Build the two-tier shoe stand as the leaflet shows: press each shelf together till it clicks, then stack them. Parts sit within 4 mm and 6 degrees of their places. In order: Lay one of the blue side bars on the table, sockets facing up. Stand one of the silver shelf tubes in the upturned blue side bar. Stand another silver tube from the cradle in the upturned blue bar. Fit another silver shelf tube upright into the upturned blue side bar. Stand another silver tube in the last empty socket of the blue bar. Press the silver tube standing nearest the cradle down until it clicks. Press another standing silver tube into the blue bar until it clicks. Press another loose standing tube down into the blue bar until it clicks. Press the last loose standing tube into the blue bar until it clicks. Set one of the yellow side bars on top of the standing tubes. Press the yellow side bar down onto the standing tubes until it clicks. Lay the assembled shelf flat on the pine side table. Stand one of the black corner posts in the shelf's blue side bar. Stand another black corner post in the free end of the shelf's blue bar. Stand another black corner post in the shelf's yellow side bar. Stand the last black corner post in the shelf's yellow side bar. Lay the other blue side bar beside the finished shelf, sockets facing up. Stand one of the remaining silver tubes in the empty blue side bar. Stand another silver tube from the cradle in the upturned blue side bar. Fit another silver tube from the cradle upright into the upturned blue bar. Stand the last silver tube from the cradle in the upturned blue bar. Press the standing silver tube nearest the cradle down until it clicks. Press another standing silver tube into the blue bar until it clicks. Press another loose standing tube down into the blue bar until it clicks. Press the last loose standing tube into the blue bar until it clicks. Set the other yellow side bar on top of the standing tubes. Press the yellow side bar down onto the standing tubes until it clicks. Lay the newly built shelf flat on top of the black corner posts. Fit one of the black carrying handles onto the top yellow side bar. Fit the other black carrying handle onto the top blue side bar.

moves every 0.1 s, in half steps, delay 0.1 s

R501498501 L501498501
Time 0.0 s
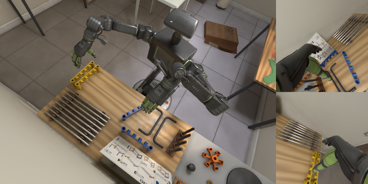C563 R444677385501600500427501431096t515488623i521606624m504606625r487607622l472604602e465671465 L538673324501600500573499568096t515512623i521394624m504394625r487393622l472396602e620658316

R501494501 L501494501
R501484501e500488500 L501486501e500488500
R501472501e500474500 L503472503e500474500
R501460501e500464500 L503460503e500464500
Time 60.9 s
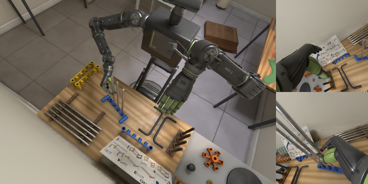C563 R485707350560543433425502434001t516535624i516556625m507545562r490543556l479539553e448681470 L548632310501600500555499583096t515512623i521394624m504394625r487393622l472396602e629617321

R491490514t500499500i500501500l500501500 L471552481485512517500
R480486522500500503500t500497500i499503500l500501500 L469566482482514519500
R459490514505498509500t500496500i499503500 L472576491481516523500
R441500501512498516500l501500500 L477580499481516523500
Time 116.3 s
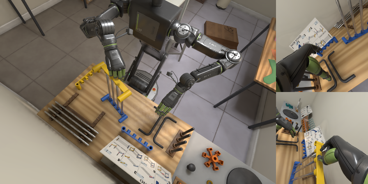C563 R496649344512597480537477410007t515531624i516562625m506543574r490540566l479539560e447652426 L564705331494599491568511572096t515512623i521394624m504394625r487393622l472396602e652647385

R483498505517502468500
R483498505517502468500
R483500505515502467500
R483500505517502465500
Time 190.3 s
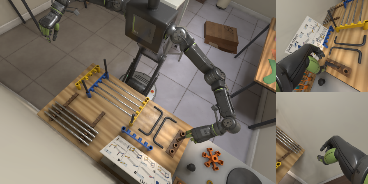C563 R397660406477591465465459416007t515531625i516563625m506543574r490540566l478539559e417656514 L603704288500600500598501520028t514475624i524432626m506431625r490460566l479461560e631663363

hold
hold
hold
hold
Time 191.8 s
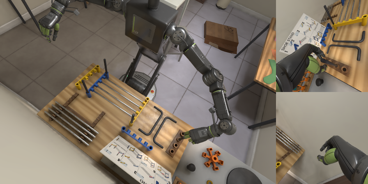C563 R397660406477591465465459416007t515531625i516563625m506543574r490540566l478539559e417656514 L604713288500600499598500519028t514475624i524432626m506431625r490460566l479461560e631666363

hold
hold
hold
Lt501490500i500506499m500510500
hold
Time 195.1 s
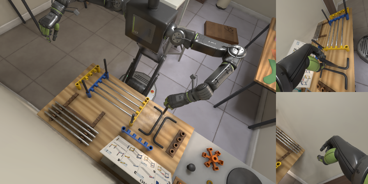C563 R396660406477591465465459416007t515531625i516563625m506543574r490540566l478539559e417656514 L570693332502600499600498503007t515464623i524440625m506443625r490457556l478459551e647635380

L434500584500510500500
L435500583501508501500
L437498581501508501500
L450504566500506500500
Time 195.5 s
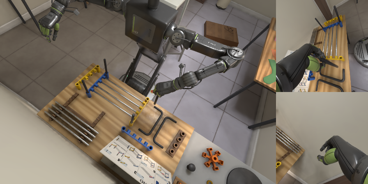C563 R396661406477591465465459416007t515531625i516563625m506543574r490540566l478539559e417656514 L555693350502600499600498496007t515464623i524440625m506443625r490457556l478459551e646639378

L469516540
L485516519500502503500
L496508507
hold
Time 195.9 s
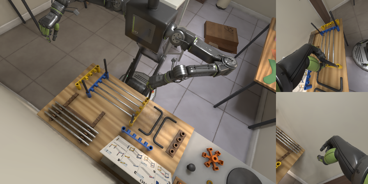C563 R396661406477591465465459416007t515531625i516563625m506543574r490540566l478539559e417656514 L547696360502600499600498493007t515464623i524440625m506443625r490457556l478459551e643649373

hold
hold
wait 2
L503500500
hold
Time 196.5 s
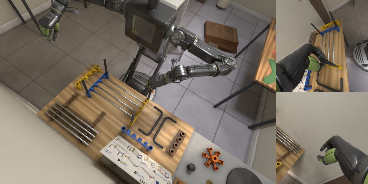C563 R396661406477591465465459416007t515531625i516563625m506543574r490540566l478539559e417656514 L547696360501600499600499492007t515464623i524440625m506443625r490457556l478459551e643649373

hold
hold
Li498509497m500506498l501501502
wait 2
Li498508497l501501501
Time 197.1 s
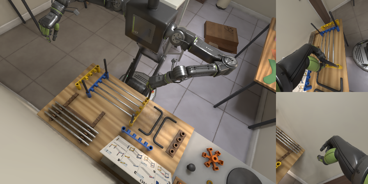C563 R396661406477591465465459416007t515531625i516563625m506543574r490540566l478539559e417656514 L547696360501600499600499492007t515464623i524441625m506443625r490457556l479459552e643649373

Lm500506497
Ll501501501
hold
hold
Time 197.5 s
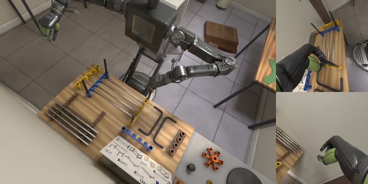C563 R396661406477591465465459416007t515531625i516563625m506543574r490540566l478539559e417656514 L547696360501600499600499492007t515464623i523441625m506443625r490457556l479461553e643649373

hold
L503498500500500503500
L506500497501500504500
L506506497501500504500
L503514500
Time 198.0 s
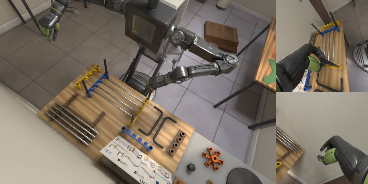C563 R396661406477591465465459416007t515531625i516563625m506543574r490540566l478539559e417656514 L548697359499600499600501492007t515464623i523441625m506443625r490457556l479461553e644646374

L501520501
L501520501
L501520501
L501522501
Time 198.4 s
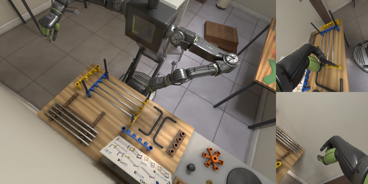C563 R396661406477591465465459416007t515531625i516563625m506543574r490540566l478539559e417656514 L548701359498600500600502492007t515464624i523441625m506443625r490457556l479461553e644645375

L501522501
L501518501
L501510501
hold
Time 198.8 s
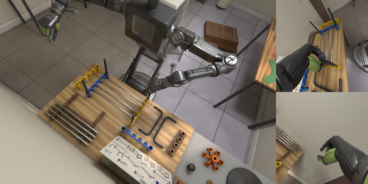C563 R396661406477591465465459416007t515531625i516563625m506543574r490540566l478539559e417656514 L548706359498600500600502492007t515464624i523441625m506443625r490457556l479461553e644647374

hold
Lt501490497i499506498m500504498l500501501
Lt500496499i500502499m500502499
Lt500501500i500499500m500499500l500499500
Lt500503500i500497500m500497500l500499499
Lt500505500i500495500m500495500
Lt500509500i500491500m500489500r500502504l500500502
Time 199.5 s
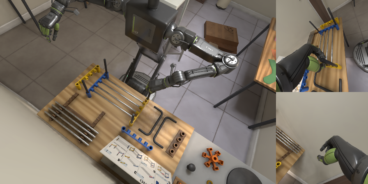C563 R396661406477591465465459416007t515531625i516563625m506543574r490540566l478539559e417656514 L548706359498600500600502492011t515466624i524439625m506441625r490457556l479461553e644647374

Lt500507500i500494500m500492500l501501503
Lr500502507l501500505
L501494501m500499501r500500504
L501480501t500501501r500500502l500500503
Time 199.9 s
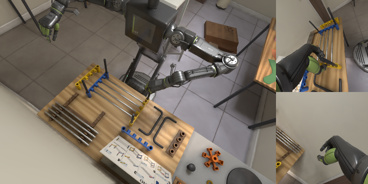C563 R396661406477591465465459416007t515531625i516563625m506543574r490540566l478539559e417656514 L548706359498600500600501492028t515474624i524431625m506432625r490459560l479461556e644647374

L501464501r500500502
L501458501l500500501
L501462501r500500502
L501478501r500500502
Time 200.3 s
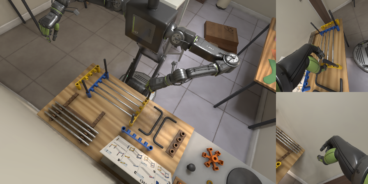C563 R396661406477591465465459416007t515531625i516563625m506543574r490540566l478539559e417656514 L548700359498600500600502492029t514475625i524431625m506431626r490459564l479461559e644645375

hold
L503498500
hold
hold
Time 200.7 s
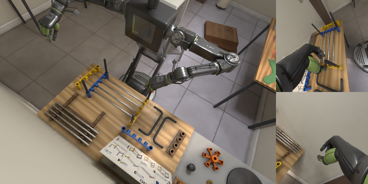C563 R396661406477591465465459416007t515531625i516563625m506543574r490540566l478539559e417656514 L548697359498600500600501492029t514475625i524431625m506431626r490459566l479461560e645644375

hold
Lt501504501i500495502m500504497
Lt500515502i497483503m499517486
Lt500527500i494472500m499525467
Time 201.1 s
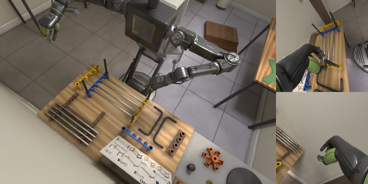C563 R396661406477591465465459416007t515531625i516563625m506543574r490540566l478539559e417656514 L548697359499600500600501492032t515478625i524427626m506435623r490459566l479461560e645644375

Lt500530498i493471497m500517462
Lt501522496i495481496m501506468
hold
Li499498499m500500492
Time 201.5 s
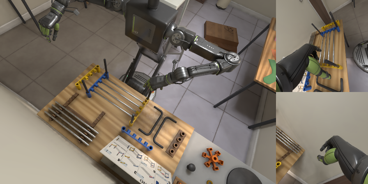C563 R396661406477591465465459416007t515531625i516563625m506543574r490540566l478539559e417656514 L548697359499600500600501492069t515510624i516395624m506456579r490459566l479461560e645644375

hold
hold
hold
L500504492501490501500t499494502i499506502
L501508480503480500500t499488502i499511502
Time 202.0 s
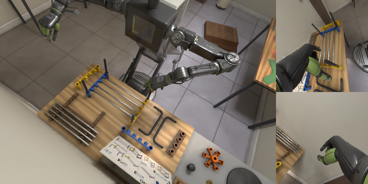C563 R396661406477591465465459416007t515531625i516563625m506543574r490540566l478539559e417656514 L548697359499600500600501492072t516512623i516395624m506456574r490459566l479461560e645644375

L501514469504472499500
L501518460504468499500i500505500
L501520458506464497500t500496500i500504500
L501520458507462499500t500496501i500504501
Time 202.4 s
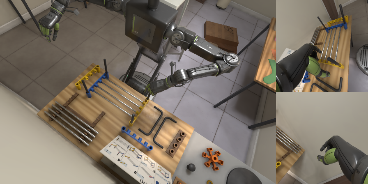C563 R396661406477591465465459416007t515531625i516563625m506543574r490540566l478539559e417656514 L548700353499600502599501512054t515500625i515406626m506456574r490459566l479461560e644646375

L501520458506462500500t501479500i501520500m500500498r500500498l500499498
L503520459504462502500t501493500i501506500m500500499r500501500l500500499
L503518459504462502500t501481498i501519498m500500498r500500498l500500498
L501518460506462503500t500511499i500489499m500500501r500500501l500500501
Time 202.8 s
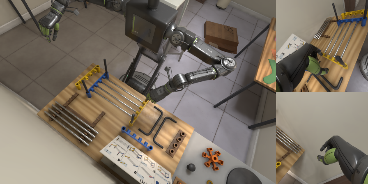C563 R396661406477591465465459416007t515531625i516563625m506543574r490540566l478539559e417656514 L548705343498600507592499540033t515486625i515420626m506456573r490460565l478461558e643651373

L501520460506462503500
L501520460504462504500
L501520460503462506500
L503520462503462506500
